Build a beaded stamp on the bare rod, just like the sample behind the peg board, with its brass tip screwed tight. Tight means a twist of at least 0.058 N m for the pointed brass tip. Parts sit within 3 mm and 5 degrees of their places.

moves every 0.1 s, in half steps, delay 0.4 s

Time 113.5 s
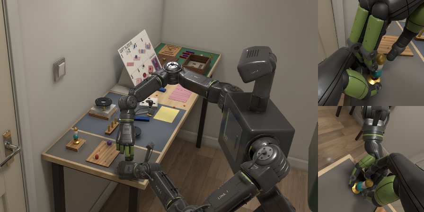C529 R488748588501600501515501401025t515527624i524567626m506567625r490540566l478539560e529687667 L486764587505571571599504490014t518473624i516434625m506455563r490457556l478458551e548735484

R500498497501400501500
R501498499501398501500e473492417
R501500499501398501500
R501498499501410501500e487486444 Lt498490498
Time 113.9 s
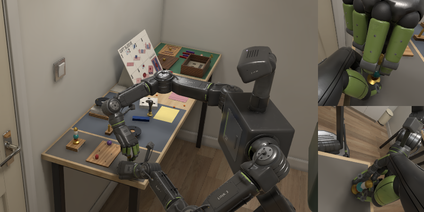C529 R488748588500600499585499448025t515527624i524567626m506567625r490540566l478539560e517689646 L486764587505571571599504490014t518473624i516434625m506455563r490457556l478458551e548734484

R501496499500426503500e492474459
R501496499501454501500
R500498500501484501500
hold
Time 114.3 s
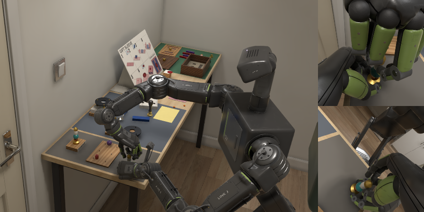C529 R487748587501600499598499520025t515527624i524567626m506567625r490540566l478539560e513688631 L486764587505570571599504490014t518473624i516434625m506455563r490457556l478458551e548734484

hold
R503498500
hold
Rt500504500i499494499m500496500
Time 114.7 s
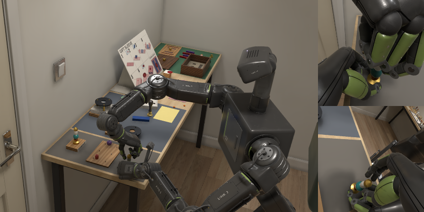C529 R487748587500600500589500546025t515527624i524567626m506567625r490540566l478539560e512685628 L486764587505570571599504490014t518473625i516434625m506455563r490457556l478458551e548734484

Ri499494499 Lt497489497
R501496499500502500500t500504500i500495500m500496500e500496497
R501496499500504500500t500503500i500496500m500496500e500496497
R501498499500504500500t500503500i500496500m500496500e501498499
R503502500500504500500t500503500i499500500m500496500e499500496
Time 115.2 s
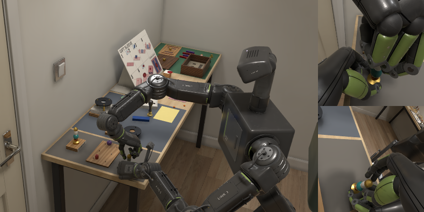C529 R487748587500600500589500546018t515530624i523563625m506564625r490540566l478539560e512685628 L486764587505570571599504490014t518473625i516434625m506455563r490457556l478458551e548734484

R503498500501504501500t500499500i500501500m500498500
R501496499501506501500t500503499i500498499
R501498499500514500500t500508498i500495499m500498499r500500497l501500498
R503498500500530500500t500507498i499496499
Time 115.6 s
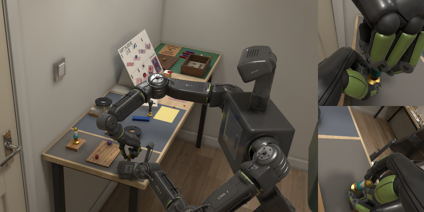C529 R487748587500600500590500543013t515533624i524560625m506560625r490540566l478539560e512684628 L486764587505570571599504490013t517473624i516434625m506455563r490457556l478458551e548735484

R501498501500550500500t500507498i499496499m500497498r500500497l501500497
R501498501500572500500t501506498r500500497l501500497
R503498503500586500500t502507498i499495499m500497499e514508554
R503498503500596500500r500500497l500500498
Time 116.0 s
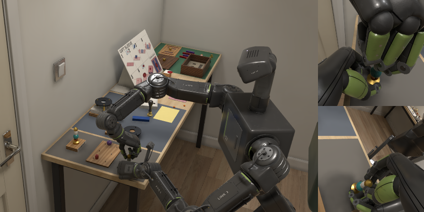C529 R487747587500600500595500532011t515534624i524560625m506559625r490540564l479539558e512685629 L486764587505570571599504490013t517473624i516434625m506455563r490457556l478458551e548734484

R501498501500600500500t502508498m500496499r500500497l500500498e526500579
R503498500499600499500t502509497i499495498m500496498l500500498 Lt500490498i501510498
R503496500500600500500t502510497i499494498m500496498r500501497l500501498e541490584 Le497500500
R504496502500598500500
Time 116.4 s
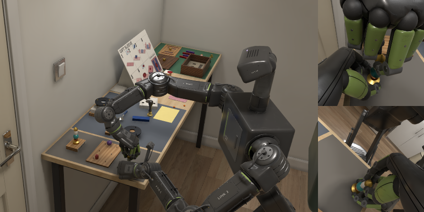C529 R487748588500600501596500470010t515534624i524559626m506559625r491540561l479539555e515687641 L486764587505570571599504490013t517473624i516434625m506455563r490457556l478458551e548734484

R503496500499600501500l500501499e549482575
R503496500499600501500t503510497r499501499l500501499
R504496499499594501500
R504494496500578500500e530464530
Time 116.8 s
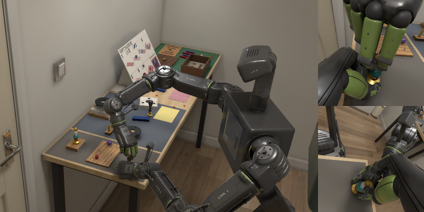C529 R487748588500600501557500418010t515534624i524559625m506559625r491541558l479540553e521686654 L486764587504570571599504490013t517473625i516434625m506455563r490457556l478458551e548734484

R504494496500566500500r500501499l500501499e517450509
R503494494500560500500
R506494495500554500500
R507496496500552500500e504482499
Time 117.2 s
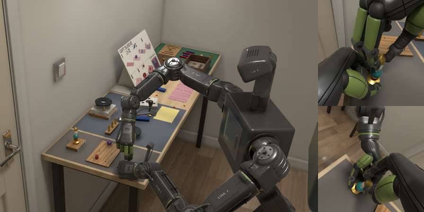C529 R488748588501600500489500401010t515534624i524559625m506559625r490542557l478541552e531681669 L486764587504570571599504490013t518473625i516434625m506455563r490457556l478458551e548734484

R504496496499550499500e503514506
R503496497500554497500e498536507
R503498497501568499500e491556502
R503498497503582500500e481554491
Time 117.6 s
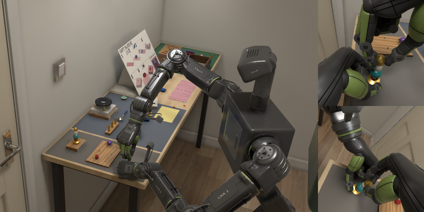C529 R488748588500600500443500418010t515534624i524559625m506559625r490542556l478542551e534671670 L486764587505570571599504490014t518473625i516435625m506455563r490457556l478458551e548734484

R501498499501592499500
R502498496501598499500 Lt499488497
R502498496503594500500e447506429
R502498496503582500500
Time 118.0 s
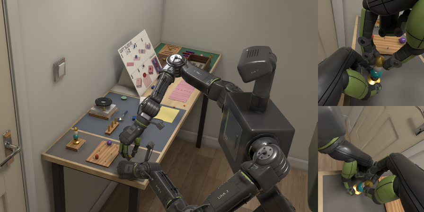C529 R488748588500600500411500455010t515534624i524559625m506559625r490542556l478542551e533680670 L486764587504570571599504490014t518474625i516435625m506455563r490457556l478458551e548734484

R503498497501566499500
R504500499503550497500e473492449
R503500500503530497500
hold
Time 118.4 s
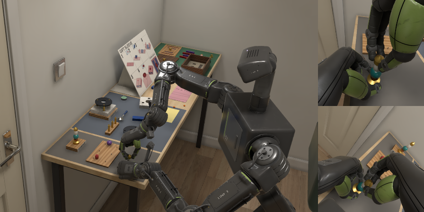C529 R488748587499600499402499521010t515534624i524559625m506559625r490542556l478542551e523683657 L486764587505570571599504490013t518473625i516435625m506455563r490457556l478458551e547734484

R504498499t503506498i499495498m500498499r500501500
Rt503507498m500497499
R503498497500502500500
R501498499500512500500m500497499
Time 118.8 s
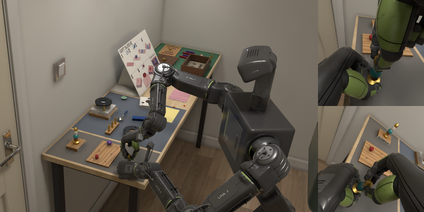C529 R488748587500600500410500544010t515534624i524559625m506559625r490542556l478542551e519682651 L486764587505570571599504490013t518473625i516435625m506455563r490457556l478458551e548734484

R501498499501526499500
R503498497501532499500t503509498i499494498m500496499e487500471
R503498497500534500500t503510497
R501498499500534500500m500495498
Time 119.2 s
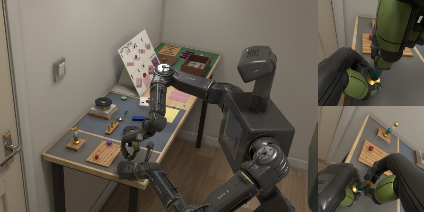C529 R488748587500600500412500547010t515534624i524559625m506559625r490543556l478542551e519682650 L486764587505570571599504490013t518473625i516435625m506455563r490457556l478458551e548734484

R501500499501534499500i498493498
R501500499501522499500
R503498497500508500500
hold
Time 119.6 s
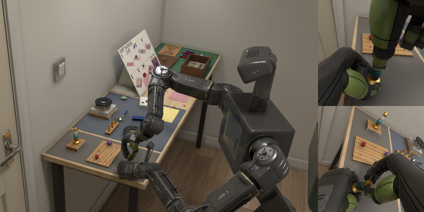C529 R488748587500600500426500567010t515535624i524559625m506559625r490543556l478542551e516683644 L486764587505570571599504490013t518473625i516435625m506455563r490457556l478458551e547734484

hold
R501500499500514500500e495488483
R501500499500528500500e493478474
R502498496500534500500e492480467
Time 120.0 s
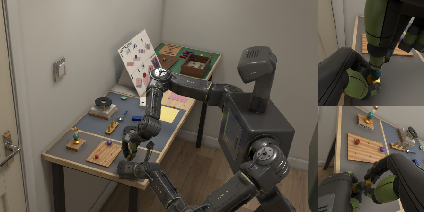C529 R488748587500600500433500574010t515535624i524559625m506559625r490543556l478542551e516684642 L486764587505570571599504490013t518473625i516435625m506455563r490457556l478458551e547734484

R501498499501536499500e493480469
R501498499500534497500e494480470
R500498497500532500500e496480471
R501498499500520500500
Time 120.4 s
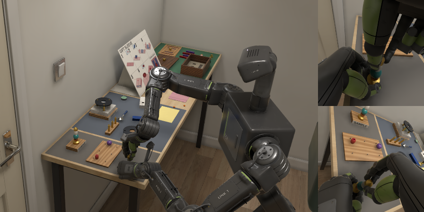C529 R488748587499600500444500583010t515535624i524559625m506559625r490543556l478542551e515681639 L486764587505570571599504490013t517473625i516435625m506455563r490457556l478458551e548734484

hold
hold
R501500499500514500500e499488487
R501500499500528500500e498482477
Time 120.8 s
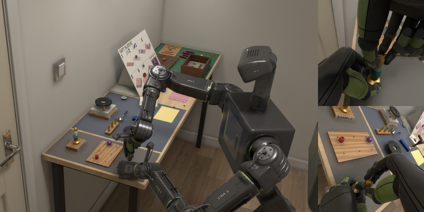C529 R488748587500600500465500594010t516535624i524559625m506559625r490543556l478542551e514677633 L486764587505570571599504490013t517473625i516435625m506455563r490457556l478458551e548734484

R502498496500534500500
R500498497500534500500e498492480
R501498499500534500500e498488477
R501498499500532500500
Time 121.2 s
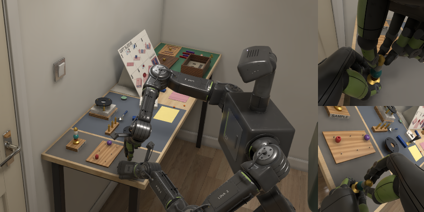C529 R488748587500600500476500597010t515535624i524559625m506559625r490543556l478542551e513674630 L486764587505570571599504490013t517473625i516435625m506455563r490457556l478458551e548734484

R501498499500520500500
hold
hold
R501498499500498500500t503507498i499495498m500496498
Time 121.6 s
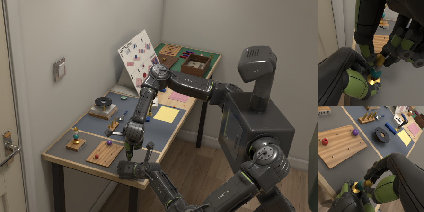C529 R488748587500600500500500600010t515535624i524559625m506559625r490543556l478542551e513673626 L486764587505570571599504490013t517473625i516435625m506455563r490457556l478458551e548734484

R501498499500494500500t501502500i500498500m500499500
R501498499500480500500t500499500i500501500m500501500
R501498499499462501500t500497500i500503500m500503500e504488510
R501498499499434501500t500495500i500505500m500505500
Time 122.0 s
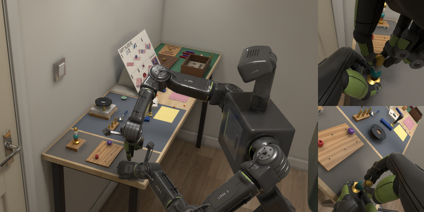C529 R488748587500600500503500600010t515535624i524559625m506559625r490543556l478542551e513674626 L486764587505570571599504490013t517473625i516435625m506455563r490457556l478458551e548734484

R504498499499412501500t500495500i499506499m500506500r500498503l500498504e512474537
R503498500499402501500t500496500i499505499m500505500r500498506l500499503
R503498500500398500500i500502500r500499504l501498506
R504496502500398500500m499500500r500500502e528482572
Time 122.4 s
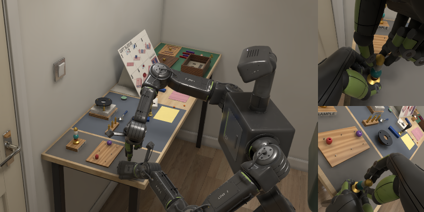C529 R488748587500600500481500598015t515533624i524562626m506562625r490543556l478542551e513672627 L486764587505570571599504490013t518473625i516435625m506455563r490457556l478458551e548734484

R504496502499400501500m500499500r500500502l500500503
R504496502499400501500i500499500l500500502 Lt500489497
R503498503499398501500r500500502l500500502e548522597
R501496501499398501500r500500502
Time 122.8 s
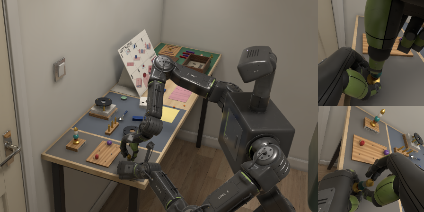C529 R488748587500600500414500552024t515528624i524567625m506568625r490541561l479539557e518666642 L486764587504570571599504490013t518473625i516435625m506455563r490457556l478458551e548734484

R501496501499402501500r500500502
R499496501497418503500r500500502e533492540
R499498501499434501500
R500498500499442501500r500499501
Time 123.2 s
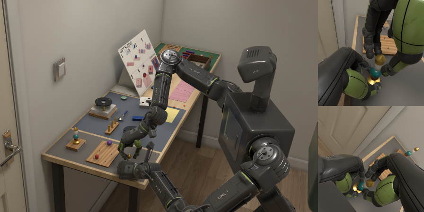C529 R488748587501600500401501487024t515528624i524567625m506567625r490541563l478539559e525668657 L486764587504570571599504490013t518473624i516435625m506455563r490457556l478458551e548734484

R499498499499446501500r500499501
R496496501499452501500e501502501
R496496501500456503500e502536517
R501498501499468501500
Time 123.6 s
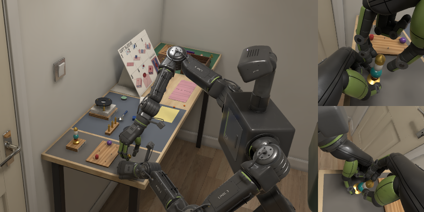C529 R489748588501600500429501430024t515528624i524567625m506567625r490541565l478539559e533666667 L486764587504570571599504490013t518473624i516435625m506455563r490457556l478458551e548734484

hold
hold
hold
R503498500t500503500i500495500m500495500
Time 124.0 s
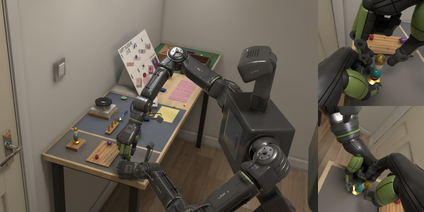C529 R488748588500600500453500412024t515528624i524567625m506567625r490540566l478539559e534668668 L486764587504570571599504490013t518473624i516435625m506455563r490457556l478458551e548734484

R501500501501502501500e501510504
R501500501501504501500i500495500m500495500e501514504
R503500500501504499500t500503501i500494500m500495500e501512504
R503498497500504500500i500495500m500499500e500510503
R501498499500504500500t500503501i500494500m500501500e501510504
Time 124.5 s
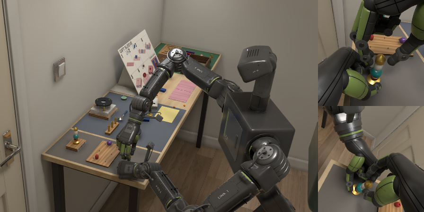C529 R488748588500600499455499411020t515529624i524564626m506564625r490540566l478539559e534671670 L486764587504570571599504490013t518473624i516435625m506455563r490457556l478458551e548734484

R503498500500506500500t500503500i500500499e503510506
R503500500500510500500t500505498i499497498m500496499e503510506
R504500499501524499500t500509497i498494498m500494498r500500497l501500498e501512504
R506500497501540499500t500504498i499495499m500495499
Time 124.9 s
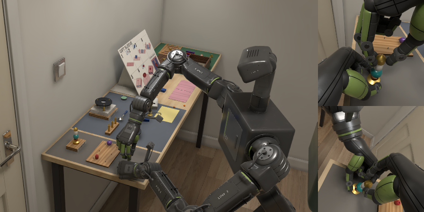C529 R488748588500600500453500412013t515532625i524559626m506561626r490540566l478539559e535672670 L486764587504570571599504490013t518473624i516435625m506455563r490457556l478458551e548734484

R506500497501554499500t501505499i499495499r500500497l501500497e500530506
R504500499501564499500t503506498m499495498r500500497e496552504
R501500499500566500500t503509498i499496499r500500497l500500498e488554492
R501500499500558500500t503510497i499495498m499494497r500500497l500500498 Lt498490498
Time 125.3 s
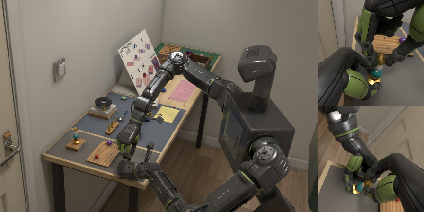C529 R488748588500600500440500420011t514534624i524558626m507561625r490540565l479539558e535675672 L486764587505570571599504490013t519472624i516435625m506455563r490457556l478458551e548734484

R501500499500540500500t503511497m500493497r500500497l500501498
R500500497500520500500t501508497i499498499l500501498
R501498499t501506498i499500500m500494498r500501498l500501498
Rt501507498m500493498l500501498
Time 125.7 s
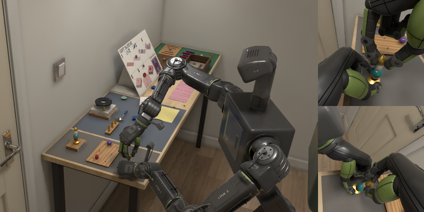C529 R488748588500600500414500450010t514534624i524556625m506561626r490540561l479539556e534683672 L486764587505570571599504490012t519472624i516435625m506455563r490457556l478458551e547734484

Rt501509498i500499500r499501498
Rt501505499m500495499r500500499 L502502496t498494499i500506499
R501500499501502499500t500501500i500499500m500499500r500500501l500500501 L502498496t500499500i500501500
R501500499501504499500t500498500i500502500m500501500l500499501 L502494496t500502500i500498500
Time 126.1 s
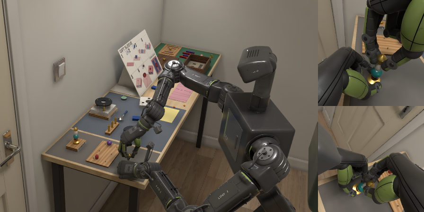C529 R488748588500600499406499467008t515535624i523555624m506561625r491540559l479540553e532685670 L486764587505570571599504490012t519472624i516434625m506455563r490457556l478458551e547734484

Rt500496500i500504500m500504500 L500494497t500504500i500497500
R504496499t500492500i500512500m500508499r500499501l500499501 L501492499t499509500i500492500m500501502r500501501l500501501
R504486499t500489500i500516500m499511499r500499504l500500503 L503490500t497516500i500486500m500501505r500501502l500502504
R503470497t500492500i500512500m500506499l500500503 L502488496t497512500i500489500m500502507r500502506l500501503
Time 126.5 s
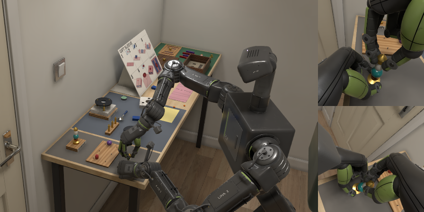C529 R488748588500600500405500468010t515534624i523555625m507562626r490541558l478541553e532684669 L486764587505571571599503490014t519473625i516433625m506455563r490457556l478458551e547734484

R504454499m500502500r500499503 L501488486m500501507r500501504l501501505
R513440499i500501501r500500502l500500502 L500486473t499501500m500500506r500503504l501501504
R527432503r500500502 L499480457t499500500r500502503l501501504
R538432506r499501503l501499503 L496470445r500501503l500500502
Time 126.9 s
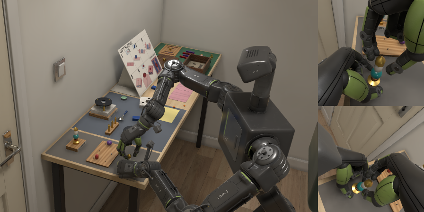C529 R488746588500600500405500468030t515525624i523568625m506571625r491540561l478540555e532684670 L486763587505571571599503490030t517485625i515422626m506456566r490458557l478460553e547734484

R542438508l501499503e522472518 L495458437m500500501l500500502
R538450509500500500500e519476512 L496450436
R527468506r500500501e512486508 L496450442r500499501
R515482502 L497458455r500499501
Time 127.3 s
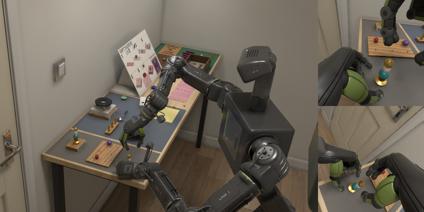C529 R493732589500600500405500468034t515522624i524571626m506571625r490540564l478540558e535678672 L485759579504571571599504490035t516488625i515419625m506456573r490461563l479461559e548730476

L497470470r500499501
R501496499 L499480482r500500501
hold
hold
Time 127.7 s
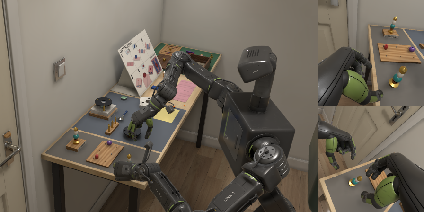C529 R499725591500600500405500468034t515522624i523571626m506571625r490540566l479539560e538675675 L484750567504571571599504490035t515488625i515419625m506457574r490460565l479461560e549724468

hold
hold
hold
L501500499
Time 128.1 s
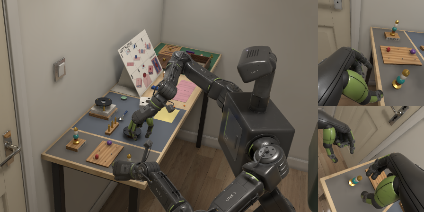C529 R499724591500600500405500468034t515522624i523571626m506571625r490540566l479539560e539675675 L484746564505571571599504490035t515488625i515419625m506457574r490460566l479461560e550720464

hold
hold
hold
hold
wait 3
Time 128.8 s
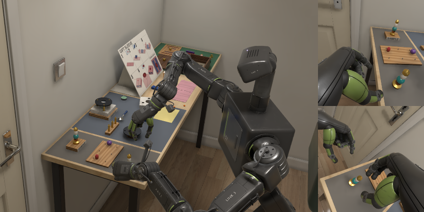C529 R499724591500600500405500468034t515522624i523571626m506571625r490540566l479539560e538675675 L484747564505571571599503490035t515488625i515419625m506457574r490460566l479461560e550720464

hold
hold
hold
hold
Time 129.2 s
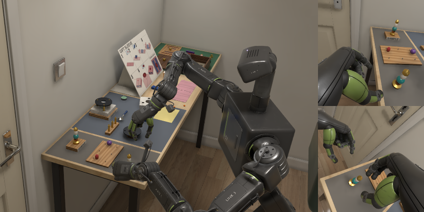C529 R499724591500600500405500468034t515522624i523571626m506571625r490540566l479539560e538675675 L484747564505571571599503490035t515488625i515419625m506457574r490460566l479461560e550720464

hold
hold
hold
hold
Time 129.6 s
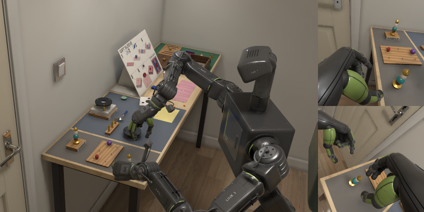C529 R499724591500600500405500468034t515522624i523571626m506571625r490540566l479539560e538675675 L484747564505571571599503490035t515488625i515419625m506457574r490460566l479461560e550720464

done
